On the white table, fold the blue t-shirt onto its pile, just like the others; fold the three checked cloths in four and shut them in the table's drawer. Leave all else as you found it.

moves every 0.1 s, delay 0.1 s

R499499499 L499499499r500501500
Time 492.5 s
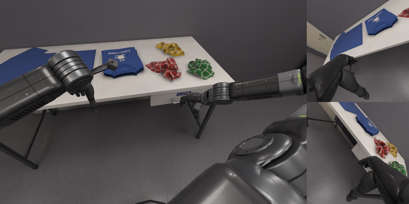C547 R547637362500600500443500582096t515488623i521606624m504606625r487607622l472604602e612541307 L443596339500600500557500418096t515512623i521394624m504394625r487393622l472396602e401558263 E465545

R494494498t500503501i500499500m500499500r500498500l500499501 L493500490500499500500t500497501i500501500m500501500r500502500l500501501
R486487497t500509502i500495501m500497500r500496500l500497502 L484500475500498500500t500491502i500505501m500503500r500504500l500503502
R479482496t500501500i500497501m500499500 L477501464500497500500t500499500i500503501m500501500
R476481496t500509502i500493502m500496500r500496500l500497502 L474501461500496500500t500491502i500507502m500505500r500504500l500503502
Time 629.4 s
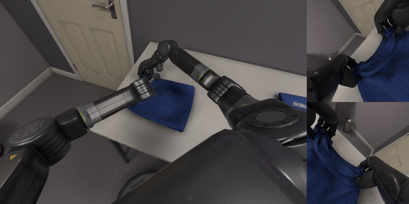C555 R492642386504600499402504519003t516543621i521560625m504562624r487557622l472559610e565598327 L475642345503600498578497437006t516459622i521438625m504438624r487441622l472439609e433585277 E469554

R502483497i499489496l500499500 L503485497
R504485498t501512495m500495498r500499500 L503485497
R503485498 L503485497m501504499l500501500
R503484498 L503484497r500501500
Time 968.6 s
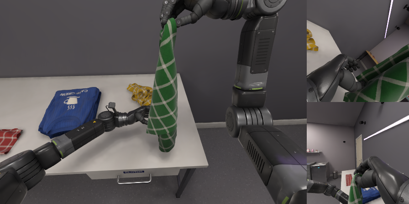C545 R509525337426553459433444548000t514544622i521555625m504555624r487551622l472553609e569583311 L506624346590509458457500410042t515482624i521425625m504424625r487424622l473422609e407604283 E497545

L503487497e495490505
L503492497e498495503
Le500498502
hold
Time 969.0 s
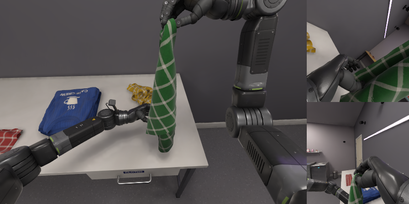C545 R509525337426553459433444548000t514544622i521555625m504555624r487551622l472553609e569583311 L507619345590509458457500409042t515482624i521425625m504424625r487424622l473422609e405601285 E497545

hold
hold
hold
hold
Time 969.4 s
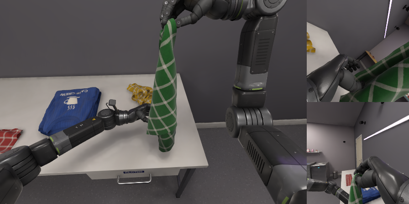C545 R509525337426553459433444548000t514544622i521555625m504555624r487551622l472553609e569583311 L507620345590509458457500410042t515482624i521425625m504424625r487424622l473422609e405601285 E497545

hold
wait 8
Lt500498500i500502500m500503500r500503500l500502500
Lt500496500m500501500r500506500l500506500
Lt501490499i500505499m500502500r500506500l500506500e500497503
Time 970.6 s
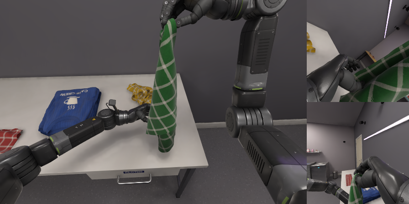C545 R509525337426553459433444548000t514544622i521555625m504555624r487551622l472553609e569583311 L507620345590509458457500410041t515481624i521425625m504425625r487424622l473422609e405601285 E497545

Lt500498500i500502500r500502500l500502500
Lt500502500i500499500r500498500l500498500
Li500498500r500497500l500497500
Lt499500500i500501500m500503500r500501500l500501500
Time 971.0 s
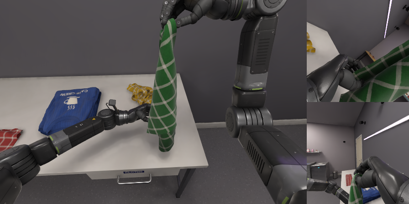C545 R509525337426553459433444548000t514544622i521555625m504555624r487551622l472553609e569583311 L507620345590509458457500410034t515477624i521428625m504427625r487429622l473426609e405600285 E497545

Lt500496500m500501500r500505500l500505500
L499499500t501490499i500505500m500501500e500497503
Lt500498500i500501500r500501500l500502500
Lt500503500m500501500r500497500l500497500
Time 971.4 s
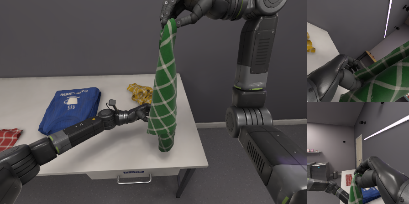C545 R509525337426553459433444548000t514544622i521555625m504555624r487551622l472553609e569583311 L507620345590509457457500410030t515474624i521430625m504428625r487432622l472429609e405599285 E497545

Ll500497500
Lt500501500i500502500m500502500r500501500l500501500
Lt500497500i500501500m500499500r500505500l500505500
Lt500491499i500504500m500501500
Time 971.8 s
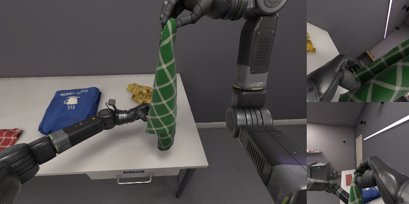C545 R509525337426553459433444548000t514544622i521555625m504555624r487551622l472553609e569583311 L507619345590509458457500410031t515476624i521430625m504430625r487429622l472428609e404599286 E497545

Lt500499500i500501500r500502500l500502500
Lt500495499i500504499m500503500r500503500l500503500
Lt500502501i500501500r500499500l500499500
Lt500500501m500499500r500502500l500502500
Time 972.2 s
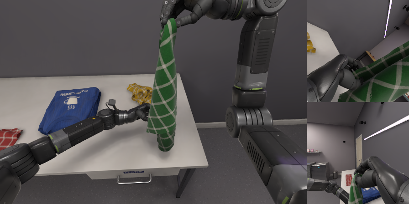C545 R509525337426553459433444548000t514544622i521555625m504555624r487551622l472553609e569583311 L507619345590509458457500410024t515471624i521433625m504431625r487434622l472432609e404599286 E497545

Lt500494499i500503500m500501500r500502500l500502500
Lt500499500i500503500m500504500r500502500l500501500
hold
Lt500501500i500499500m500499500r500501500l500501500
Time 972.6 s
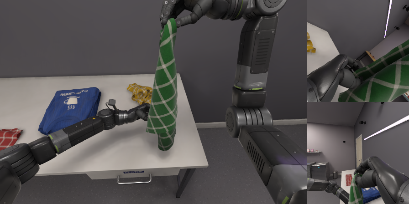C545 R509525337426553459433444548000t514544622i521555625m504555624r487551622l472553609e569583311 L507619345590509458457500410018t515468624i521436625m504433625r487436622l472434609e404599286 E497545

Lt500494499i500502500m500499500r500503500l500503500
Lt500499500m500503500r500502500l500502500
Lt500500501
L499498499m500504500
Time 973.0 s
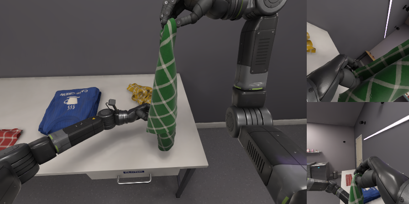C545 R509525337426553459433444548000t514544622i521555625m504555624r487551622l472553609e569583311 L507619345590509458457500410015t515466624i521438625m504434625r487438622l472436609e404599286 E497545

Lt500496499i500502500m500499500r500503500l500503500
Lt500498500m500502500r500502500l500502500
Lt500497499i500501500m500501500r500504500l500504500
Lt501493498i500503499m500503499
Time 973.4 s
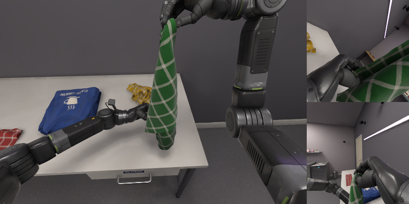C545 R509525337426553459433444548000t514544622i521555625m504555624r487551622l472553609e569583311 L506619345590509458457500410012t515465624i521440625m504437625r487440622l472438609e404599286 E497545

Lt500501500i500499500m500501500r500500499l501500500
Lt500497500i500502500m500501500r500501500l501502500
Lt500492498i500505499m500502500
Lt501486495i500508498m500503499r500502500
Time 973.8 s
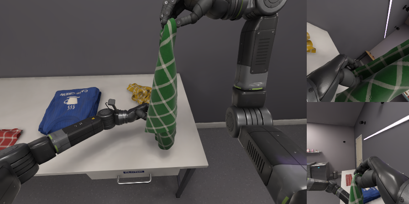C545 R509525337426553459433444548000t514544622i521555625m504555624r487551622l472553609e569583311 L506619345590509458457500410008t515463623i521440625m504439625r487442621l473440610e404599286 E497545

Lt501488496i500507498m500504499r500503500l500502500
Lt500507502i500497501m500500501r501500500l500499500
Lt500501501i500501500m500499501r500501500l500501500
Lt501494498i499505498m500501499r500502500l500502500
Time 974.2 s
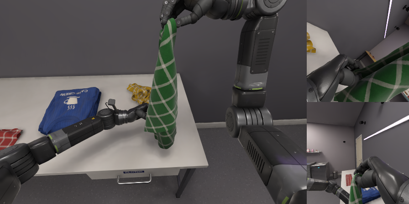C545 R509525337426553459433444548000t514544622i521555625m504555624r487551622l472553609e569583311 L506619345590509458457500410000t515457622i521443625m504442624r488445622l473442610e404599286 E497545

Lt501487495i499508497m500503498
Lm500503499
hold
hold
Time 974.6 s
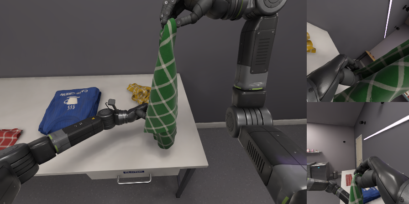C545 R509525337426553459433444548000t514544622i521555625m504555624r487551622l472553609e569583311 L506619345590509458457500410000t515456622i521444624m504444624r488446622l473444610e404599286 E497545

hold
hold
hold
L499499499
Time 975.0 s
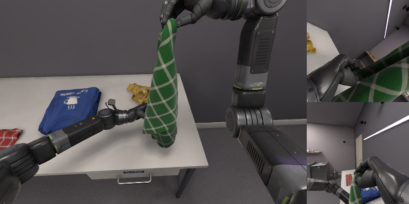C545 R509525337426553459433444548000t514544622i521555625m504555624r487551622l472553609e569583311 L506619345590509458457500410000t514456622i521444624m504444624r488447622l473444610e404599286 E497545

hold
hold
hold
Lm500502499
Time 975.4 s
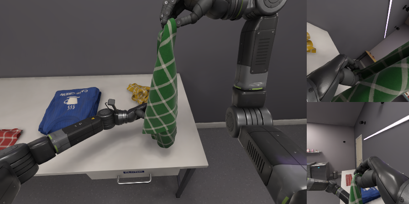C545 R509525337426553459433444548000t514544622i521555625m504555624r487551622l472553609e569583311 L506619345590509458457500410000t514455621i521444624m504444624r488447622l473444610e404599286 E497545

hold
hold
hold
B498500500
B488500500
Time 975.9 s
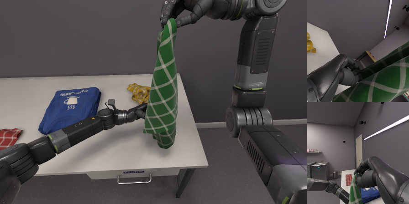C545 R509525337426553459433444548000t514544622i521555625m504555624r487551622l472553609e569583311 L506619345590509458457500410000t514455621i521444624m504444624r488447622l473444610e404599286 E497545

B473499500
B463499500
L501496491 B464499501
B476499501
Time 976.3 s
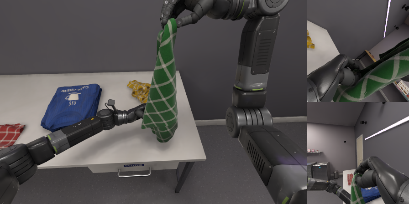C545 R509525335426553459433444548000t514544622i521555625m504555624r487551622l472553609e569583312 L506619344590509457457500410000t514455621i521444624m504444624r488447622l473444610e403598286 E497545

hold
R499504514499500500500
hold
hold
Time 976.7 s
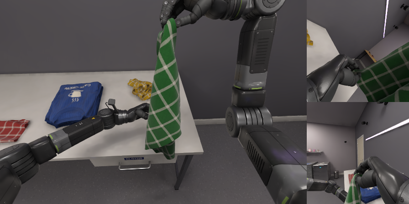C545 R509525338426553459433443548000t514544622i521555625m504555624r487551622l472553609e568583312 L506620346590509458458500409000t514455621i521444624m504444624r488447622l473444610e404599286 E497545

hold
hold
hold
hold
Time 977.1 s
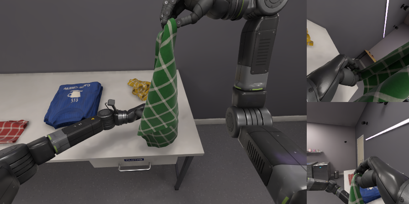C545 R509525336426553459433443548000t514544622i521555625m504555624r487551622l472553609e569583312 L506619345590509458457500410000t514455621i521444624m504444624r488447622l473444610e404599286 E497545

R500500503
hold
hold
hold
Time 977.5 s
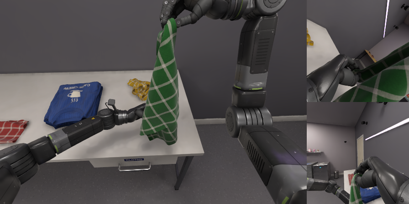C545 R509525337426553459433443548000t514544622i521555625m504555624r487551622l472553609e569583311 L506619345590509458457500410000t514455621i521444624m504444624r488447622l473444610e404599285 E497545

hold
hold
hold
hold
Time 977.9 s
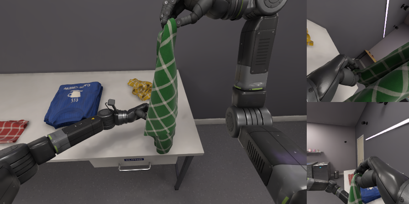C545 R509525337426553459433443548000t514544622i521555625m504555624r487551622l472553609e569583311 L506619345590509458457500410000t514455621i521444624m504444624r488447622l473444610e404599286 E497545

hold
hold
hold
hold
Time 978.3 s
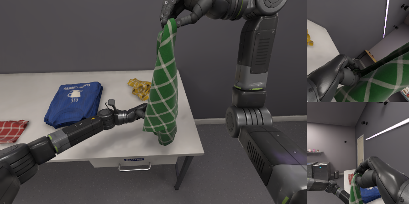C545 R509525337426553459433443548000t514544622i521555625m504555624r487551622l472553609e569583311 L506619345590509458457500410000t514455621i521444624m504444624r488447622l473444610e404599285 E497545

hold
hold
hold
hold
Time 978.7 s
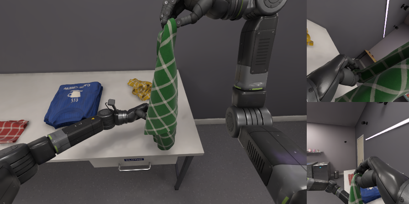C545 R509525337426553459433443548000t514544622i521555625m504555624r487551622l472553609e569583311 L506619345590509458457500410000t514455621i521444624m504444624r488447622l473444610e404599286 E497545

hold
hold
hold
hold
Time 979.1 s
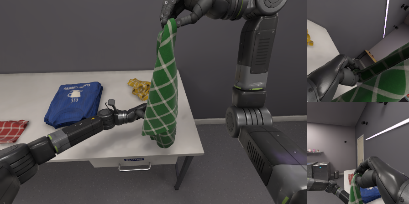C545 R509525337426553459433443548000t514544622i521555625m504555624r487551622l472553609e569583311 L506619345590509458457500410000t514455621i521444624m504444624r488447622l473444610e404599286 E497545

hold
hold
hold
hold
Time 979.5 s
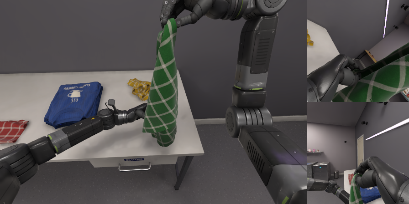C545 R509525337426553459433443548000t514544622i521555625m504555624r487551622l472553609e569583311 L506619345590509458457500410000t514455621i521444624m504444624r488447622l473444610e404599286 E497545

hold
hold
hold
hold
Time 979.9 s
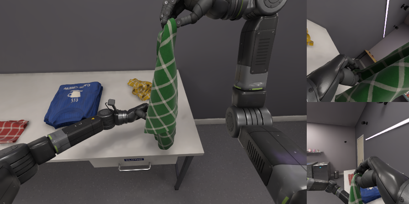C545 R509525337426553459433443548000t514544622i521555625m504555624r487551622l472553609e569583311 L506619345590509458457500410000t514455621i521444624m504444624r488447622l473444610e404599286 E497545

hold
hold
hold
hold
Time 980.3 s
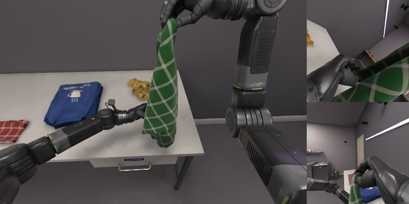C545 R509525337426553459433443548000t514544622i521555625m504555624r487551622l472553609e569583311 L506619345590509458457500410000t514455621i521444624m504444624r488447622l473444610e404599286 E497545

hold
hold
hold
hold
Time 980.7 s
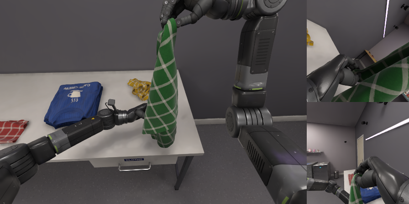C545 R509525337426553459433443548000t514544622i521555625m504555624r487551622l472553609e569583311 L506619345590509458457500410000t514455621i521444624m504444624r488447622l473444610e404599286 E497545

hold
hold
hold
hold
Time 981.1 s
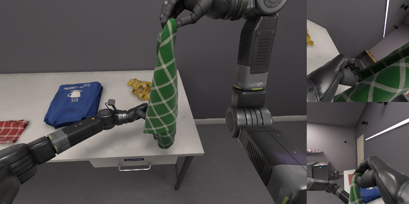C545 R509525337426553459433443548000t514544622i521555625m504555624r487551622l472553609e569583311 L506619345590509458457500410000t514455621i521444624m504444624r488447622l473444610e404599286 E497545

hold
R503501501502500500500 L492498500500494500500
R505502504503501499500 L485498501500488500500e482499486
R506503505503501499500 L480498501500484500500e478500481
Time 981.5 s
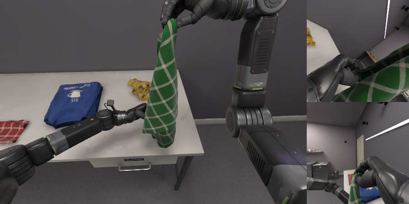C545 R510526337426554460433443547000t514544622i521555625m504555624r487551622l472553609e569583311 L504619345592509462462500407000t514455621i521444624m504444624r488447622l473444610e403599284 E497545

R506503505504501498500 L480497501500484500500
R506504506504500498500 L481498502500484500500
R507503506504500499500 L482497502500484500500
R507503506503501499500 L482498502500484499500
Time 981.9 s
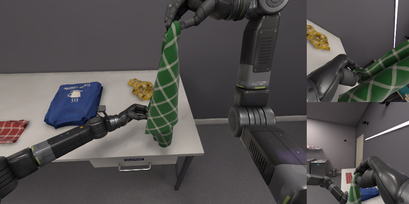C545 R512528340427557463432442545000t514544622i521555625m504555624r487551622l472553609e570582311 L497619348598509484484500401000t514455621i521444624m504444624r488447622l473444610e395600276 E497545

R507502505504501499500 L482497502500485499500
R507503506504501499500 L483497501500485500500
R507503506504501499500 L483496502500484500500
R508504507504501498500 L484496502500484500500
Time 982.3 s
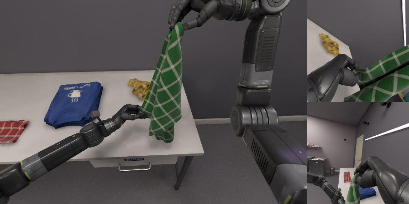C545 R515529344427560467432441543000t514544622i521555625m504555624r487551622l472553609e572582311 L489618350599509506506500400000t514455621i521444624m504444624r488447622l473444610e391605267 E497545

R508504506504500498500 L485495502500485501500
R509504507504500499500 L487494501500485502500
R509504508504501499500 L487493502499484502500
R509504508504501499500 L488493502499484502500
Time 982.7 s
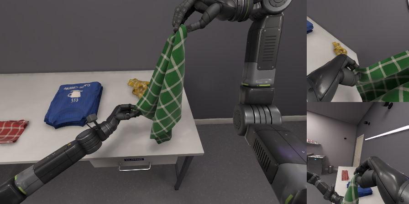C545 R518532347428563471431440540000t514545622i521555625m504555624r487551622l472553609e573581311 L483616352596511527527500404000t514455621i521444624m504444624r488447622l473444610e392610258 E497545

R509505508504501498500 L488492502499485502500e505509490
R509505508504501498500 L487493501499485502500e506509491
R509504508504501498500 L487492502500484502500e508510493
R509504508504501499500 L488493502500484502500
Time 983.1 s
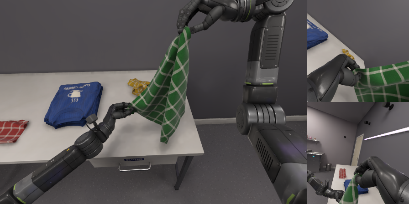C545 R522534351429566476430439538000t514545622i521555625m504555624r487551622l472553609e575580311 L477614354587515547548499412000t514455621i521444624m504444624r488447622l473444610e394614253 E497545

R509505508504501499500 L489492503499485502500
R509506508504501499500 L488491504499489505500
R509507509504501498500 L489489506499495508500
R508508509504501498500 L488488508499500511500
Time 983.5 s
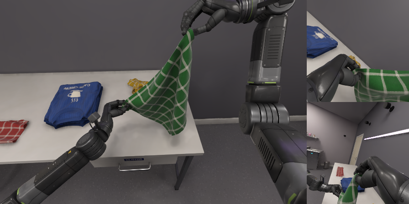C545 R525536355430569480430438535000t514545622i521555625m504555624r487551622l472553609e577579311 L471611356576520562563502422000t514455621i521444624m504444624r488447622l473444610e397617252 E497545

R507510509504500498500 L489487508499503513500
R508511509504500499500 L488486509499505515500
R508510509504501499500 L489486509499506515500
R509510509504501499500 L489486509499506515500
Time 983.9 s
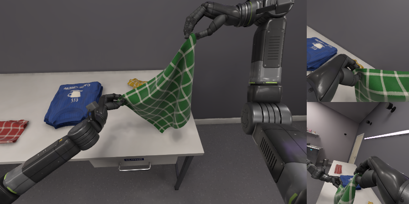C545 R529541360431571485429438532000t514545622i521555625m504555624r487551622l472553609e578579310 L467607360574535558558512419000t514455621i521444624m504444624r488447622l473444610e390608259 E497545

R509510509504501498500 L490486508499505515500
R509511509504501498500 L489486509499505515500e485467516
R508510509505501498500 L490486509499505515500
R508510509504501499500 L489486509499505515500
